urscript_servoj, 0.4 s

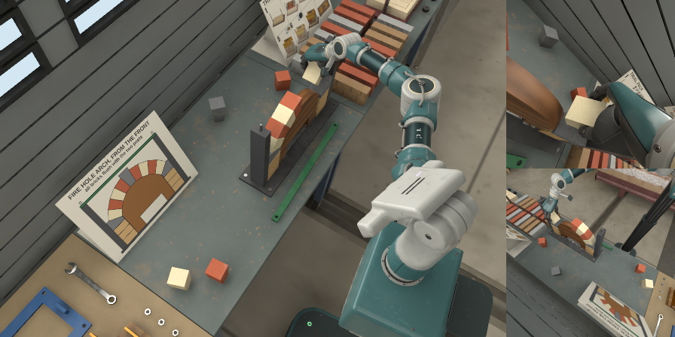R joints 61 83 -77 51 105 -38 -32, 468 -733 234, -3 -20 -98, 99 -16 0, 50, tips 15 14 124, 24 78 125, 6 79 125, -10 43 56, -22 41 51. Torso joints 883. Base. Camera 194 341 1369, 22 -46 -86, -90 -44 1
servoj([1.0732, 1.4467, -1.3415, 0.8974, 1.8348, -0.6623, -0.5625])
rq_move(123)
set_thumb([0.015, 0.014, 0.124])
set_index([0.024, 0.078, 0.125])
set_middle([0.006, 0.079, 0.125])
set_ring([-0.010, 0.043, 0.056])
set_little([-0.022, 0.041, 0.051])
set_torso([0.883])
set_base([0.000, 0.000, 0.0000])

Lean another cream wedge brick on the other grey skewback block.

servoj([0.9832, 1.4853, -1.3321, 0.9016, 2.0118, -0.6341, -0.7003])
rq_move(162)
set_thumb([0.017, 0.053, 0.113])
set_index([0.022, 0.058, 0.121])
set_middle([0.005, 0.058, 0.119])
set_ring([-0.011, 0.042, 0.056])
set_little([-0.021, 0.041, 0.052])
set_base([0.000, 0.000, 0.0005])
